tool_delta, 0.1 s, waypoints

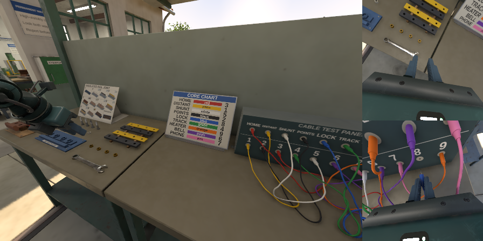R 716 364 274, 26 76 60, 92 0 -39, 11. L -355 222 375, 8 81 58, 99 -1 -13, 26. Base. Camera 465, 0 43 90, 100 0 0

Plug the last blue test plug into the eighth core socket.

R520501515501500499490 L500500501 B500500500
